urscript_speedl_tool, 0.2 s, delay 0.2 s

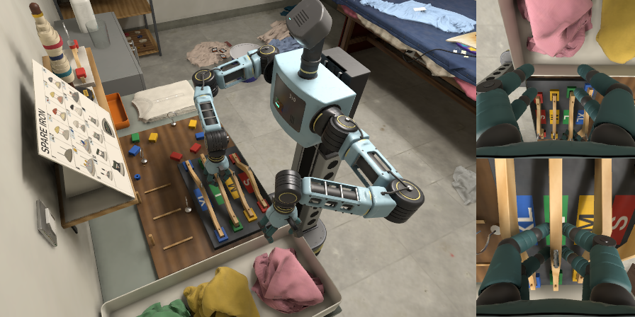R -63 967 751, -1 100 3, 90 -1 43, 7, tips 19 -11 130, 19 12 130, -19 12 130, -19 -12 130. L 137 861 476, 0 100 0, -91 0 -42, 54, tips 18 35 131, 19 -35 131, -19 -34 131, -19 35 131. Base. Camera 1091, 1 75 66, 100 -2 0

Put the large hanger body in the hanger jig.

speedl(in_tool([-0.005, 0.000, 0.024, 0.02, -0.07, -0.01]), a=5) # right
rq_move(255) # right
set_thumb([0.000, -0.005, 0.005]) # right
set_index([0.000, 0.000, 0.000]) # right
set_middle([0.000, 0.000, 0.000]) # right
set_ring([0.000, 0.000, 0.000]) # right
speedl(in_tool([-0.001, -0.002, 0.000, 0.00, 0.00, 0.00]), a=5) # left
rq_move(131) # left
set_thumb([0.000, 0.000, 0.000]) # left
set_index([0.000, 0.000, 0.000]) # left
set_middle([0.000, 0.000, 0.000]) # left
set_ring([0.000, 0.000, 0.000]) # left
set_base([0.000, 0.000, 0.00])
